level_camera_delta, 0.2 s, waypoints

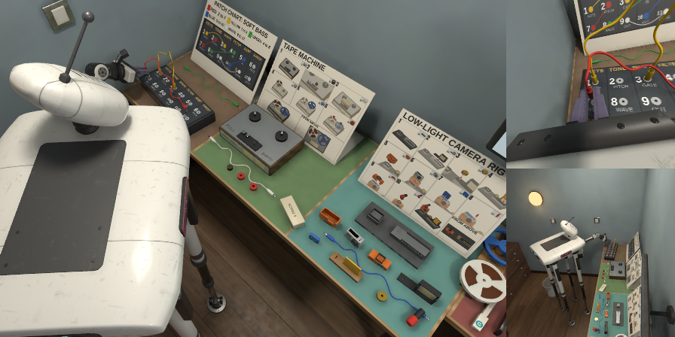R -467 1024 1235, 57 52 64, 75 0 -66, 11. Base. Camera 1129, -1 82 58, 100 1 0

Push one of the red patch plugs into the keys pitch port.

R500511500500500500490 B500500500
